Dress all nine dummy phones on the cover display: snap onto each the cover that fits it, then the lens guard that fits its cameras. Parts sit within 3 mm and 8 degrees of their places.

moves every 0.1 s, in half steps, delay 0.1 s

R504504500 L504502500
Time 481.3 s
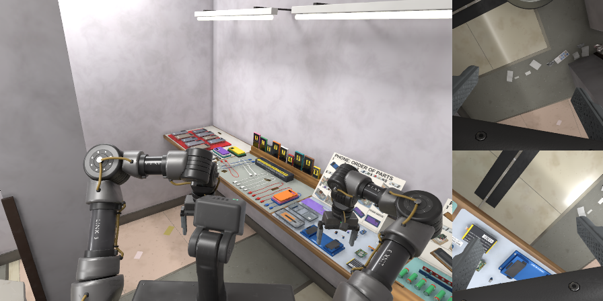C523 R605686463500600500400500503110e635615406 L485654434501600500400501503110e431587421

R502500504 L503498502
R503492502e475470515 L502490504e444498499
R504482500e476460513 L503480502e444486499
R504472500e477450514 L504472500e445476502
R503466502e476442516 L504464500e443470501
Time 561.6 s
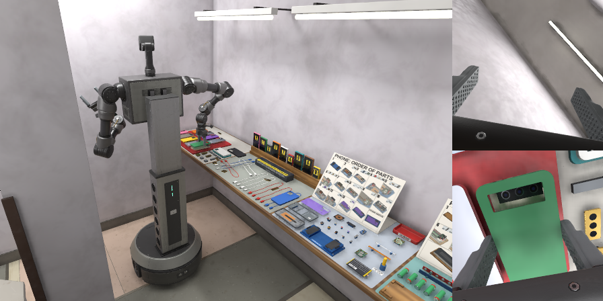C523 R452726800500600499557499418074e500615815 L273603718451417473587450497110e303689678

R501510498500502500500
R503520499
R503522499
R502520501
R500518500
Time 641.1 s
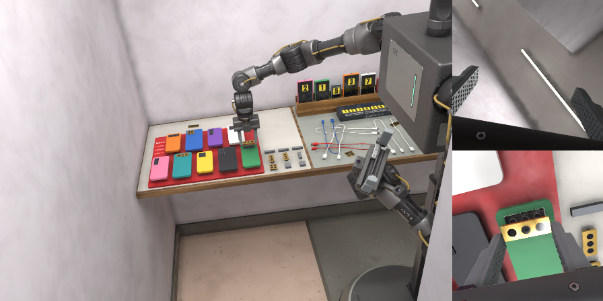C535 R492768641500600500600500504054e547675645 L567647441497417444547450573110e617733446

R498528502
R500524500
R500518500
R500512500
R500510500
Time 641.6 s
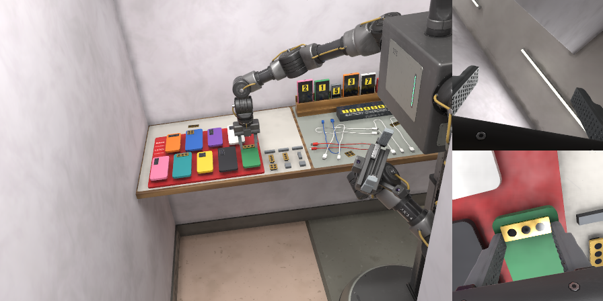C535 R492774641501600500600499504054e546677641 L567647441497417444547450573110e617733446

R500510500
hold
hold
R500506500
R500502500500500500514
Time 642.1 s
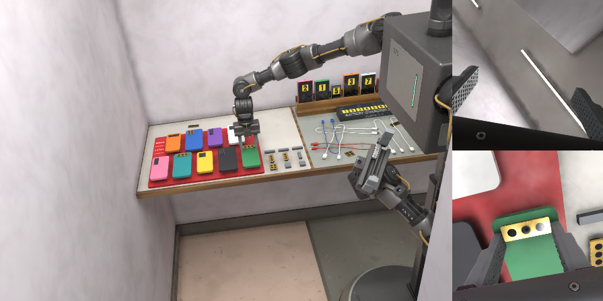C535 R492774641500600500600500504054e545678640 L567647441497417444547450572110e617732446

R500500500500500500509
hold
hold
hold
hold
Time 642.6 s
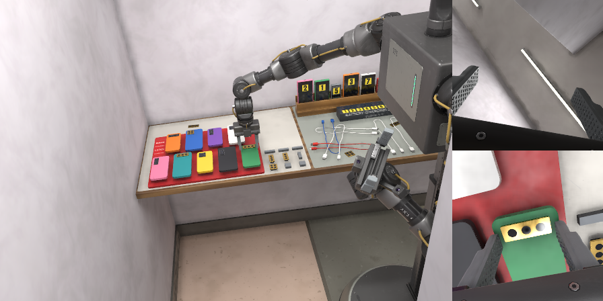C535 R492774641500600500600499504063e546678640 L567647441497417444547450573110e617733446

hold
hold
R500478500
R504458502
R532458505500506500500
R564472509500514500476
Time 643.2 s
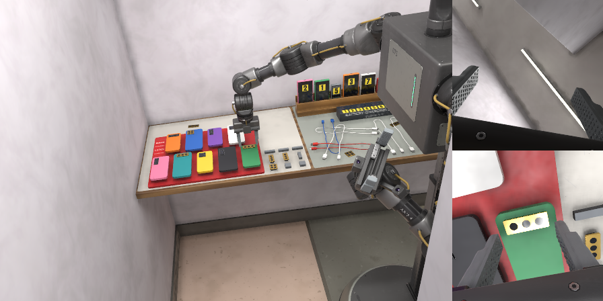C535 R492769641500600500600500503063e547676644 L567647441497417444547450573110e617732446

R588484514498520500500
R600490518498524500500e582490584
R610496520498526498500e581480578
R616500518498528498500e585480570
R622502518500530498500
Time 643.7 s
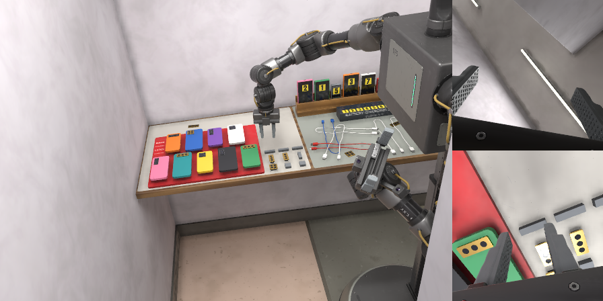C535 R517765646500600500599500483039e566673665 L567647442497417445547450573110e617733446

R622500520500530500500
R622500520498528500500
R622500518498528498500
R622500518498530498500
R620500518498530500500
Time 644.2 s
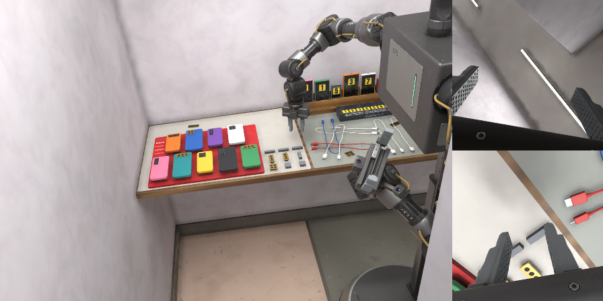C535 R549765651500600501591500458039e590665681 L567647442498417445547450573110e617733446

R620500518498528500500
R618498518498528500500
R620500520498528500500
R618500520500528500500
R620500518500528498500
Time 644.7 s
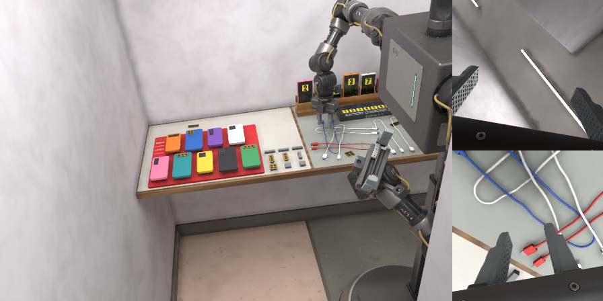C535 R581765656500600500576500435039e607649688 L567647442497417444547450573110e617733446

R620502518500530500500
R620502516498530500500
R618500518498528500500
R618498518500528500500
R618498520500528500500
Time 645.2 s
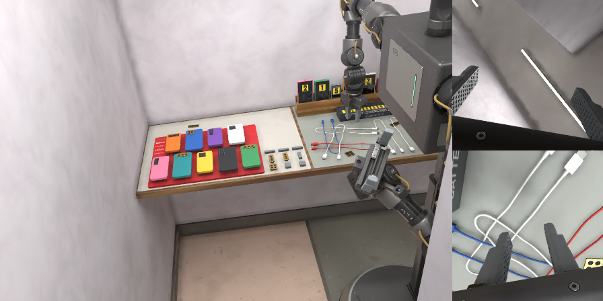C535 R613766661501600500556499417039e614638689 L567647441497417444547450573110e617733446

R618500520500528502500
R618500520500528502500
R618498520500528500500
R614500518500528500500
R606500516500526502500
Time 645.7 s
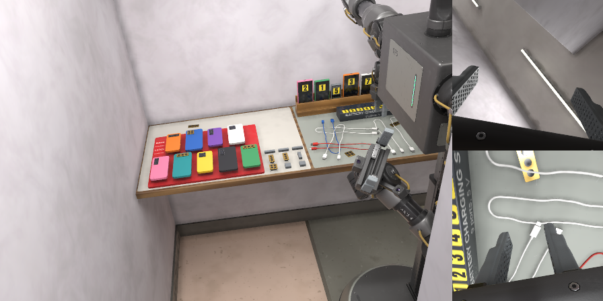C535 R645765667501600499532499405039e616642689 L567647441497417444547450573110e617733446

R596500514500524502500
R576500511500518500500
R550500507502512500500
R524500504
R506500500500502500500
